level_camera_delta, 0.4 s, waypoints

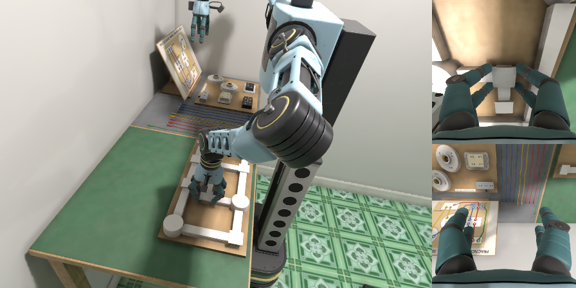R -38 297 1122, 0 100 0, -15 0 -99, 112, tips 19 -66 131, 19 66 131, -19 66 131, -19 -66 131. L 35 619 525, 0 100 0, -98 0 18, 35, tips 18 26 131, 19 -26 130, -19 -26 131, -19 26 131. Base. Camera 658, 6 62 79, 99 -10 0

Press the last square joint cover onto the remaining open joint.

R499500500 L500486500500500500504t500501500i500500500m500500500r500500500 B500500500
